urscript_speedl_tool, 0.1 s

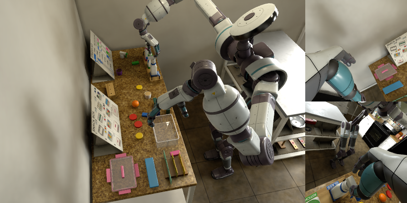R -29 1145 1596, -1 100 -1, 75 0 -66, 39, tips 21 28 153, 34 87 155, 9 88 154. L 44 764 624, 0 100 0, 98 0 21, 119, tips 21 14 152, 30 -130 154, 6 -130 154. Base. Camera 1398, -2 73 68, 100 3 0

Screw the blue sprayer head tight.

speedl(in_tool([0.005, 0.005, 0.001, 0.00, 0.01, -2.02]), a=5) # right
rq_move(172) # right
set_thumb([0.000, 0.000, 0.000]) # right
set_index([0.000, 0.000, 0.000]) # right
set_middle([0.000, 0.000, 0.000]) # right
speedl(in_tool([0.000, 0.000, 0.000, 0.00, 0.00, 0.00]), a=5) # left
rq_move(0) # left
set_thumb([0.000, 0.000, 0.000]) # left
set_index([0.000, 0.000, 0.000]) # left
set_middle([0.000, 0.000, 0.000]) # left
set_base([0.000, 0.000, 0.00])
